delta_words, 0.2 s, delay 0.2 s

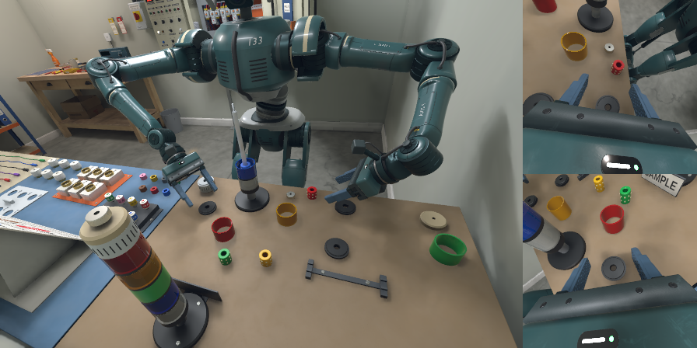R -231 439 513, 51 66 -54, -73 1 -68, 74. L 145 427 472, -63 67 40, 53 0 85, 74. Base. Camera 500, -8 60 80, 99 13 0

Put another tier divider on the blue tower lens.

R right 0 L right 29 down 14 near 9 cw 4 B500500500
